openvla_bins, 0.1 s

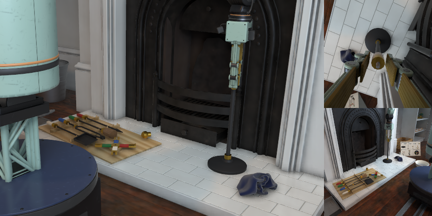R 296 -111 1601, -3 95 30, 36 -27 89, 42. Base. Camera 794, 3 -95 -30

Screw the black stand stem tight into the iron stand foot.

128 128 128 128 128 128 3 128 128 128
